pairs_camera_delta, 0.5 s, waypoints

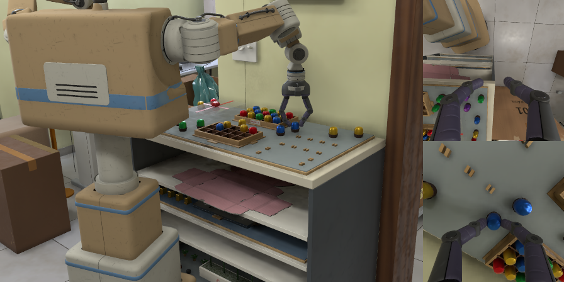R 283 -63 1700, 4 95 32, -99 0 12, 22, tips 0 -19 146, 0 20 147. L -392 -198 1757, 4 95 32, -78 -17 60, 35, tips 0 26 147, 0 -25 146. Base. Camera 550, -4 -95 -32

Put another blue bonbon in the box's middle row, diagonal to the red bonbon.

R: position x=-52 y=-35 z=-23 rotation rx=-0.1 ry=-0.8 rz=-0.6 grip=-14 thumb thumb_x=+0 thumb_y=+5 thumb_z=-1 index index_x=+0 index_y=-6 index_z=-2 | L: position x=-1 y=+0 z=+0 rotation rx=+0.1 ry=+0.6 rz=+0.1 grip=-1 thumb thumb_x=+0 thumb_y=+0 thumb_z=+0 index index_x=+0 index_y=+0 index_z=+0
